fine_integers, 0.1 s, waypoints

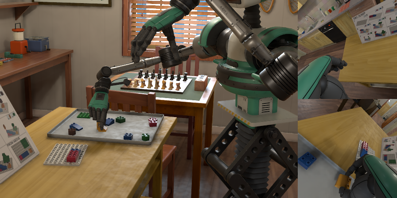R 503 -293 56, 1 -1 -100, 36 93 0, 14, tips 16 27 124, 16 68 125, 7 45 63, -10 42 56, -22 42 51. L 460 291 440, 0 0 -100, -100 0 0, 96, tips 15 12 123, 21 -106 124, 4 -106 125, -13 -107 122, -28 -104 102. Base. Camera 806 1405 637, -27 -93 -26, -96 28 2
50270,-29333,5588,5736,30747,-90,1409,1564,2722,12376,1560,6779,12483,666,4483,6255,-1049,4246,5582,-2197,4155,5106,45981,29066,44018,22202,-22172,-19,9600,1509,1203,12307,2108,-10567,12423,400,-10620,12530,-1251,-10691,12154,-2812,-10440,10220,0,0,0

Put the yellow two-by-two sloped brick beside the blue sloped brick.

51464,-28239,5653,8133,30209,-107,0,1691,4874,11701,1849,4770,11799,666,4485,6246,-979,4199,5628,-2122,4065,5169,45938,29011,44026,22214,-22201,4,9600,1509,1203,12307,2108,-10567,12423,400,-10620,12530,-1251,-10690,12154,-2812,-10440,10220,7,2,1
